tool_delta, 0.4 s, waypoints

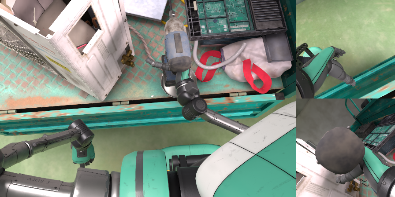R 4 671 364, -81 7 58, 58 -5 81, 67, tips 16 -8 123, 15 106 124, 6 43 76, -9 36 73, -21 34 71. L -310 909 80, -32 87 38, 0 -40 92, 96, tips 15 12 123, 21 -106 124, 4 -106 125, -13 -107 122, -28 -104 102. Camera 1632, -5 96 28, 100 5 0

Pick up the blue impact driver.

R505497498500497500502t500500500i500499501m499506492r500504483l500504478 L500500498499500500500
